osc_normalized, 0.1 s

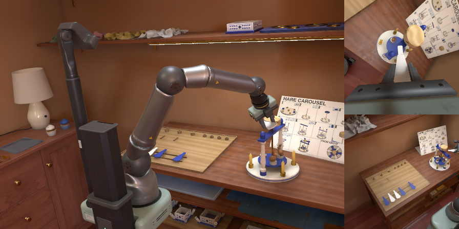R 466 -400 1073, 50 -7 -86, 65 -63 43, 36. Camera -850 -786 1594, 79 53 -32, 52 -85 -10

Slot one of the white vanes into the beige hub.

[0.057, -0.108, -0.005, -0.033, -0.014, 0.062, 1.00]
